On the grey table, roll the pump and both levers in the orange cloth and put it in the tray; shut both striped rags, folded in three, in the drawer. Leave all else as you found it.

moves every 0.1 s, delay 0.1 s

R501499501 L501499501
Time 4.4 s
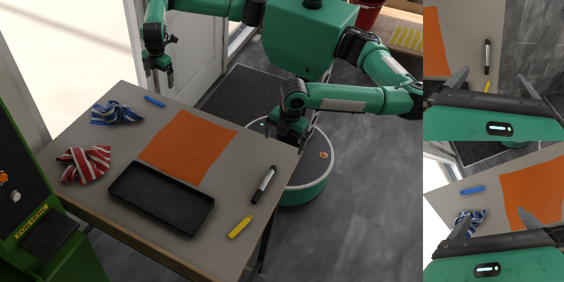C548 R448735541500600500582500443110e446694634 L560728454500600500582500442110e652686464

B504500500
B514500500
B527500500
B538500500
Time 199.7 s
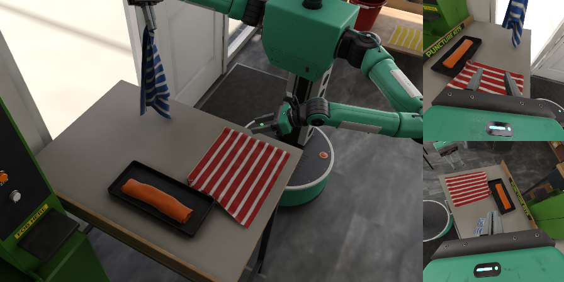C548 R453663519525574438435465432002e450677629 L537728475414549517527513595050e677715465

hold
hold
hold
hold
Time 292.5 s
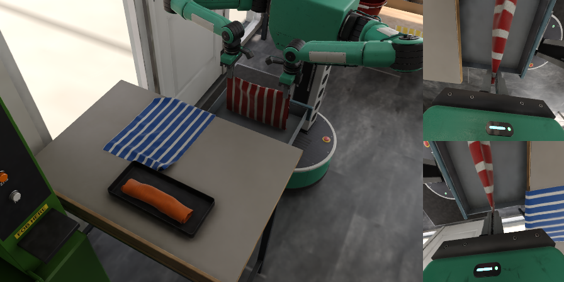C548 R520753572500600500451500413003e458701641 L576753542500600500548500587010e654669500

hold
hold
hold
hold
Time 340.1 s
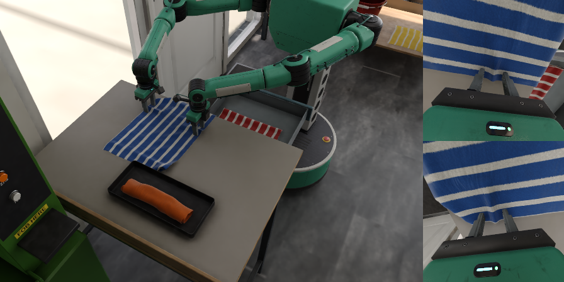C548 R431782551500600500452500412042e458710640 L486782519500600499548501588041e578710530

R501502501500500500496 L502502500501500500497
hold
hold
R500502501500500500496 L502502500500500500495
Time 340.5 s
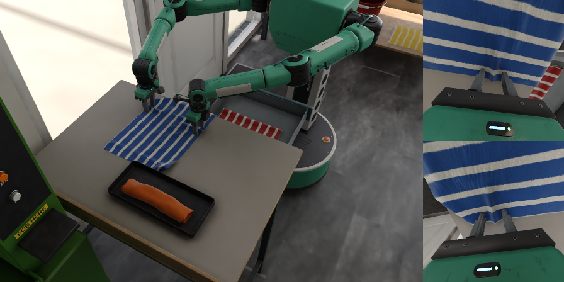C548 R431782551500600500452500412038e458710640 L486782519500600500548500588038e578711530

hold
hold
R501502501500501500496 L502502501500500500497
hold
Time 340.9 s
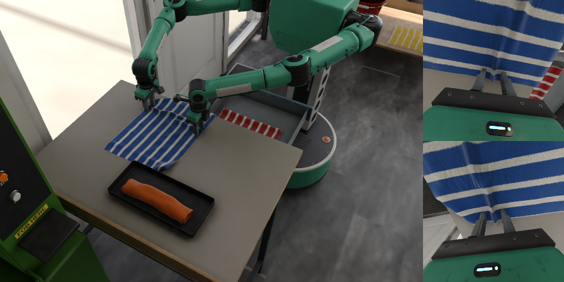C548 R431782551500600500452500412030e458710640 L486782519499600500548500588031e578710530

hold
R501502501500500500496 L502502501500500499495
hold
hold
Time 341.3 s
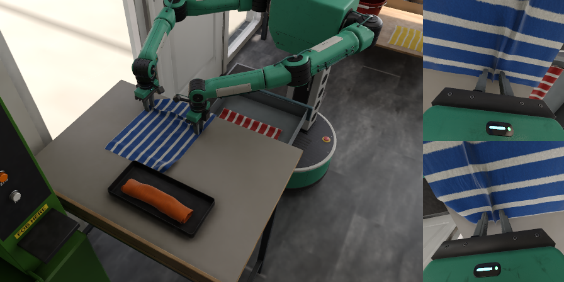C548 R431782551500600499451500413026e457710640 L486782519500600499548500588026e578711530

hold
R501502501500500500496 L502502501500500500497
hold
hold
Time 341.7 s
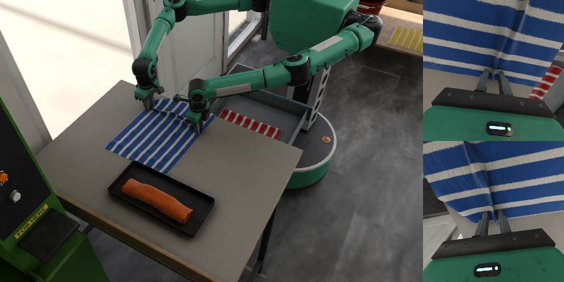C548 R431782551500600499451500413023e457710640 L487782519500600499548501588023e578710530

hold
R500502501501500500496 L501502500501500500495
hold
L502502501
hold
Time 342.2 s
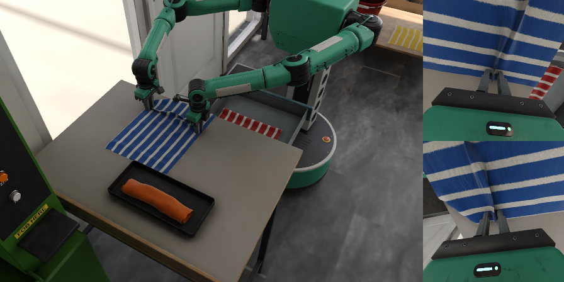C548 R431782551500600500452500412019e458710640 L486782519500600500548500588018e578711530

R501502501500500500496 L502502501500500500497
hold
hold
hold
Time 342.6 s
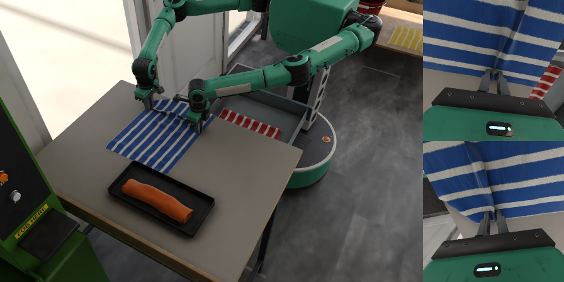C548 R431782551500600500452500412016e458710640 L487782519500600500548500588016e578710530

R501502501500500500496 L502502501500501500495
hold
hold
hold
R500502501500500500497 L502502500501500500497
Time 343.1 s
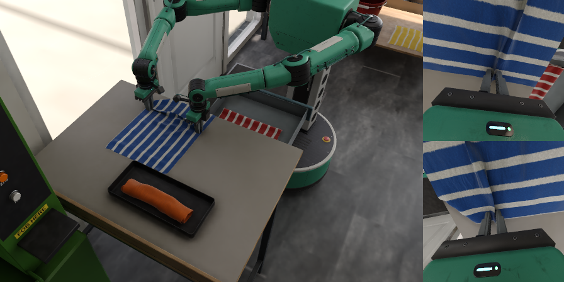C548 R431782551500600500452500412012e458710640 L487782519500600499549501587012e578710530

R500502501500500500505
R501502501500501500490
hold
R501502501 L502502501500499500495
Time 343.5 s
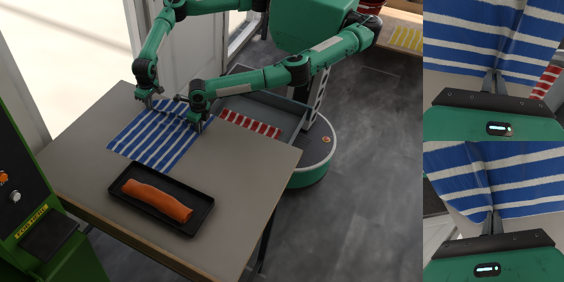C548 R431782551500600499452499412002e457710640 L487782519500600500549500587008e578711530

hold
L502502501500500500500
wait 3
R501498501 L502497501
R502492500 L503492501
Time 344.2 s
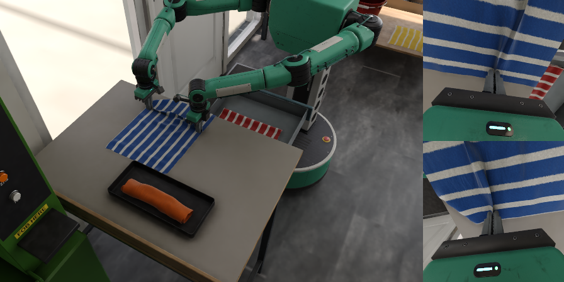C548 R431782551500600499451499413002e457710641 L487782519500600500548500588002e578710530

R502485500 L503486501
R503480500 L504481500
R504480500 L505481501
R503482500 L504482500
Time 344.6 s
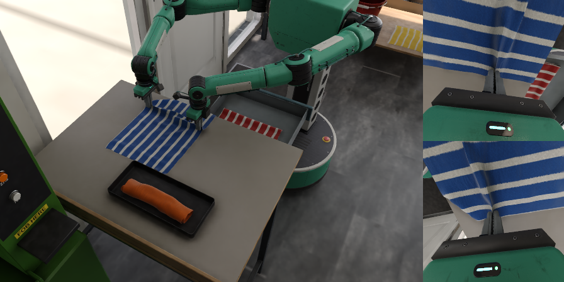C548 R431777551500600499451499413002e457707641 L487776519500600500548500588002e580706528

R502484499 L503485500
R502487500 L502488501
R502493500 L502493501
hold
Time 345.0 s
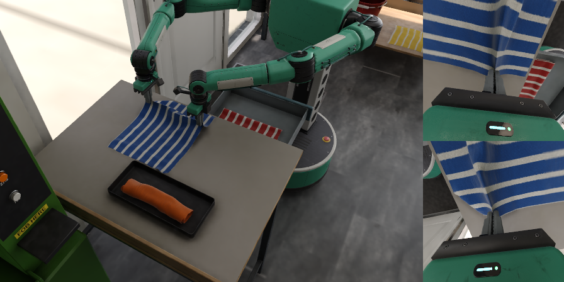C548 R432771551500600499451500413002e457706642 L488771519500600500548500588002e581704527

hold
hold
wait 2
R502498501 L503499501
hold
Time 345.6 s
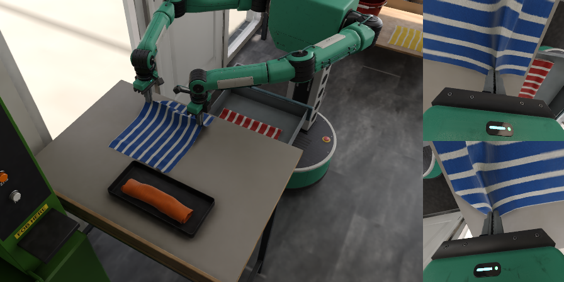C548 R432771551500600500451500413002e457705642 L488771520500600500548500588002e581703527

R502498500
hold
hold
R502492500 L502491500
R502484500 L502483500
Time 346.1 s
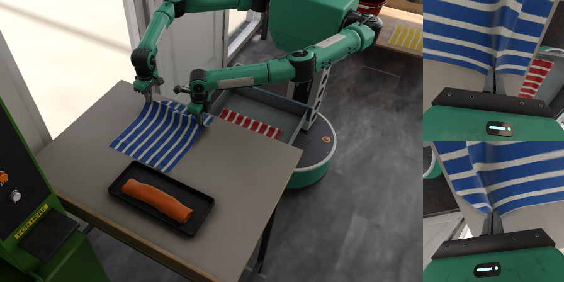C548 R432771551500600500451500413002e457705642 L488771520500600500548500588002e581703527

R502476500 L503477500
R502473500e502486497 L503474501
R502470500e502485496 L503470500
R502467500 L503468500
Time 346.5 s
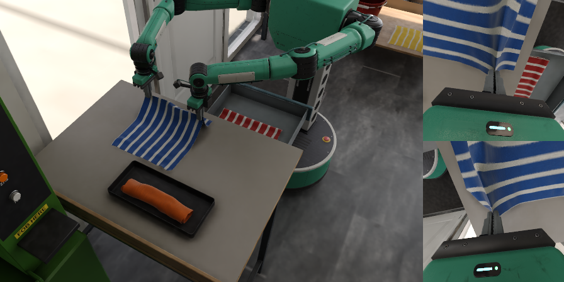C548 R432762551500600499451499413002e457701642 L488762519500600500548500588002e582699526

R502466499 L503466500
R503466499 L503467500
R503467499 L503467500
R503469500 L504468500
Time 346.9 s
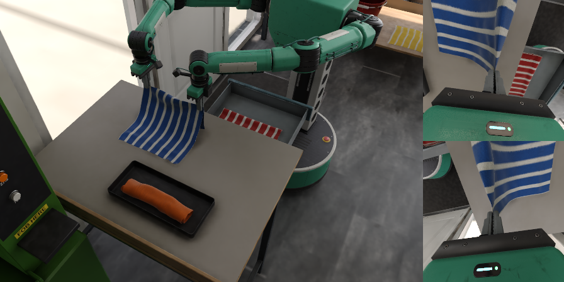C548 R433747550500600499452500413002e458694641 L489747519500600500548500588002e583690527

R504470500 L505470500
R505470500 L506471500
R507470500 L507471500
R509470500 L509470500
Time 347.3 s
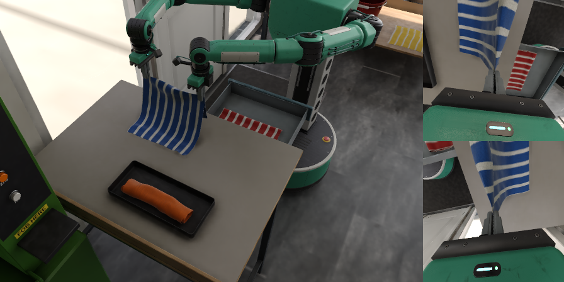C548 R434736550500600499451500413002e459690641 L490736519500600500548500588002e584685527

R510471501 L510471501e504484502
R511472501 L512472501
R513475501 L513475501
R514478500 L514478501
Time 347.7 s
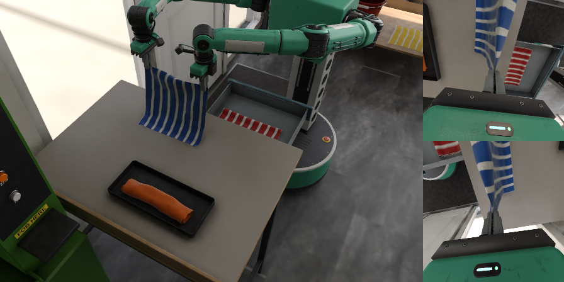C548 R438723550500600499452500413002e460684641 L494722519500600500548500588002e588676526

R516480501 L517480501
R519481501 L520480501
R524481502 L524482501
R528483502 L527483502
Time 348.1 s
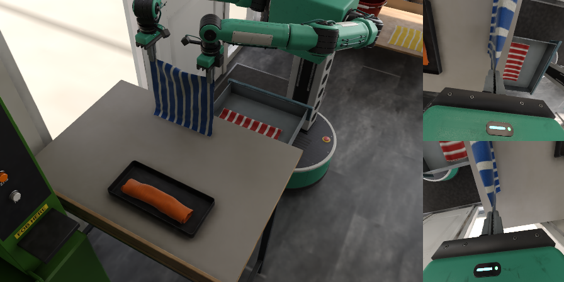C548 R444715551500600500452500413002e461682641 L500715520500600500548500588002e593672523

R530487502 L530487502
R531490502 L531490502
R533493503e502493501 L532493503
R535496504 L534495504
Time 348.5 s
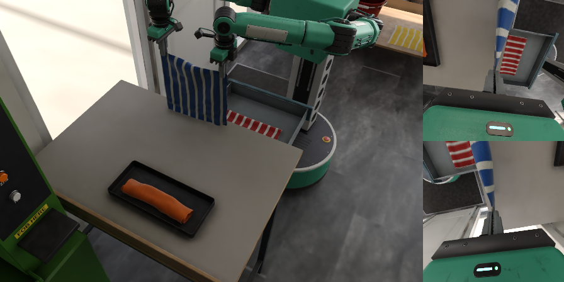C548 R457710552500600500452500412002e462678643 L514709520500600500548500588002e608666515

R537497505 L538496505
R540497505 L540497505
R541497506 L540498506e534495487
R540498506 L540498507
